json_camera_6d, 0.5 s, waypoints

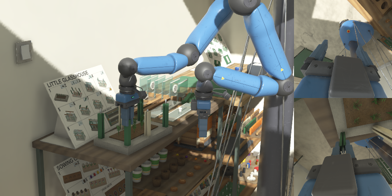R -78 95 1843, -2 96 28, 59 -22 78, 19. L 211 119 1757, -1 96 28, 8 -28 96, 94. Base. Camera 734, 1 -96 -28
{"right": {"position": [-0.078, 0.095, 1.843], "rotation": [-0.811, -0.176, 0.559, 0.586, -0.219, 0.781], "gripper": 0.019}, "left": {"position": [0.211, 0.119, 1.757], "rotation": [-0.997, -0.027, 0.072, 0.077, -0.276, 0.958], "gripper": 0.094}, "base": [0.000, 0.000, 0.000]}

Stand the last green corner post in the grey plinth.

{"right": {"position": [-0.078, 0.098, 1.843], "rotation": [-0.811, -0.172, 0.560, 0.585, -0.213, 0.782], "gripper": 0.030}, "left": {"position": [0.211, 0.119, 1.757], "rotation": [-0.997, -0.027, 0.072, 0.077, -0.277, 0.958], "gripper": 0.094}, "base": [0.000, 0.000, 0.000]}
